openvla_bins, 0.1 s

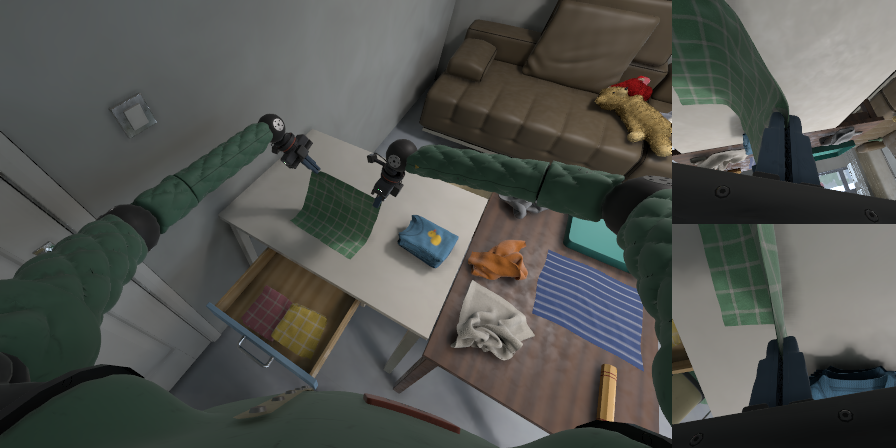R 138 -69 983, -22 59 78, 54 -59 59, 2. L -72 -196 1052, 64 51 58, 52 -84 17, 2. Base. Head 6 53. Camera 1688, 0 -59 -81

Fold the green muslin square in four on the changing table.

130 128 135 128 129 130 1 131 127 135 131 129 129 13 128 128 128 128 128
